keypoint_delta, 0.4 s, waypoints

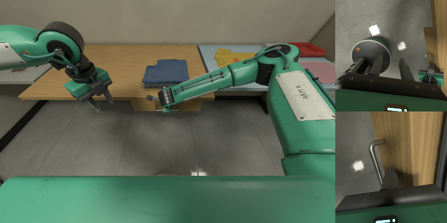R -1 520 462, 0 84 55, 0 -55 84, 0. L -236 312 278, 0 100 -1, 53 1 85, 42. Base. Head 0 52. Camera 1244, 0 78 62, 100 0 0

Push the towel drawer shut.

R501494500496501497496495506 L499501502501500500501500500 B500500500
